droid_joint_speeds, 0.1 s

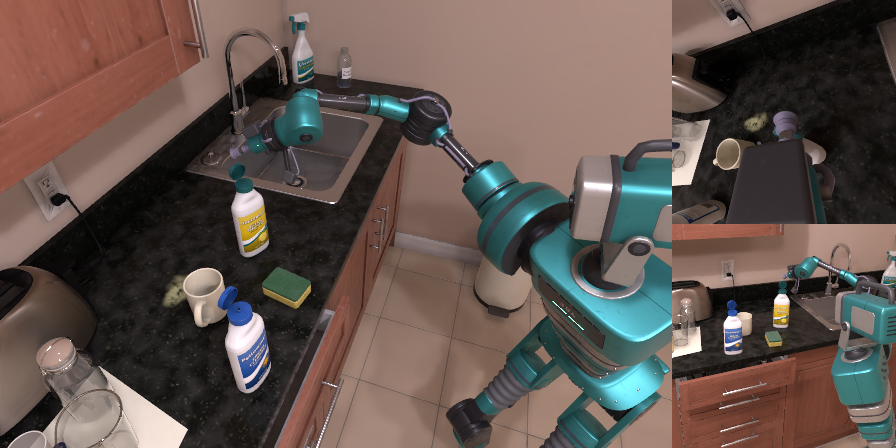R joints 11 111 20 71 -101 46 -137, 516 -587 407, 73 -49 -47, -62 -77 -15, 40. Torso joints 411. Camera 666 240 927, -32 -67 -67, -90 43 0

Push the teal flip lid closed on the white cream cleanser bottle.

[-0.30, 0.05, 0.03, -0.15, 0.09, -0.23, 0.01, 0.00, 0.000]
